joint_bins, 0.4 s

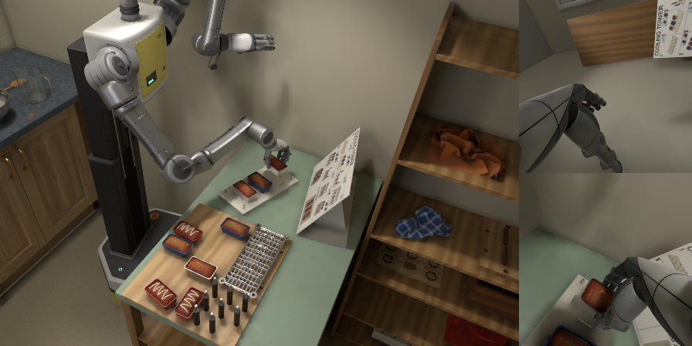R joints 35 13 -49 92 34 -66 2, 601 67 102, 0 0 -100, 53 85 0, 50, tips 13 17 134, 25 83 135, 6 83 136, -11 84 132. L joints 144 24 -128 139 -107 101 -73, 456 232 515, 31 88 -37, -92 18 -35, 104, tips 9 10 133, 25 -112 135, 6 -113 135, -11 -113 131. Torso joints 930. Camera 836 -1297 1245, -16 74 -66, 96 27 7

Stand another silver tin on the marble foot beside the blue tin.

123 125 123 111 124 144 121 86 128 128 127 128 128 128 128 128 128 128 128 128 128 128 128 128 128 128 128 255 128 128 128 128 128 128 128 128 128 128 128 128 128
